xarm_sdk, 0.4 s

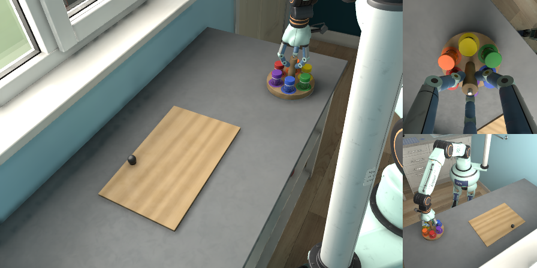R 616 -83 105, 1 -1 -100, -79 61 -1, 20, tips 0 -18 146, 16 9 146, -15 10 146. Base. Camera -308 482 854, 68 -16 -72, -29 -96 -6
arm.set_servo_cartesian([616.0, -82.9, 104.6, -179.3, 0.0, -127.9])
arm.set_gripper_position(120)
arm.move_thumb(0.0, -17.7, 146.4)
arm.move_index(16.4, 8.9, 145.8)
arm.move_middle(-15.0, 9.5, 145.7)
base.move(0.0, 0.0, 0.0)

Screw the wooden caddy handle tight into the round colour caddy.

arm.set_servo_cartesian([615.4, -83.7, 102.4, -179.9, 0.6, -176.7])
arm.set_gripper_position(31)
arm.move_thumb(0.0, -3.0, 139.5)
arm.move_index(-0.3, -0.8, 136.1)
arm.move_middle(1.7, -0.8, 135.4)
base.move(-0.1, -0.2, 0.0)
